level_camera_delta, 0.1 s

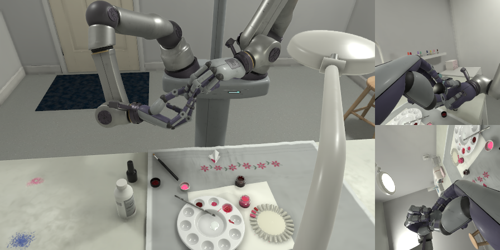R 2 402 658, 76 -61 23, 61 54 -58, 23, tips 14 28 137, 24 66 138, 5 70 139, -11 28 71. L 20 387 669, -70 70 -13, 42 55 72, 25, tips 17 -31 137, 24 -72 138, 5 -72 138, -11 -28 71. Camera 1372, 1 60 80, 100 -1 0

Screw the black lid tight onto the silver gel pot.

R500500500500500500501t500500500i500502500m500502500r500500500 L500500500500500500485t501483495i499511497m500510496r500500500
